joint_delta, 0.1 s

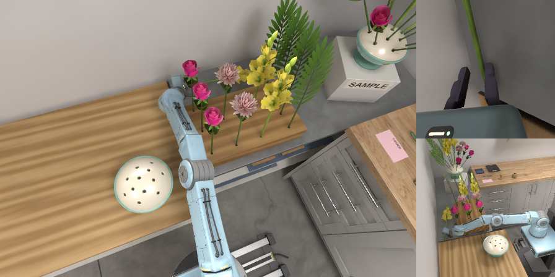R joints 12 81 27 28 -91 49 -59, 898 -179 818, 60 -51 -61, -71 2 -71, 27. Torso joints 451. Base. Camera 268 27 1793, 34 -20 -92, -36 -93 7

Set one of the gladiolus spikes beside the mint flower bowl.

R502495497512497497511473
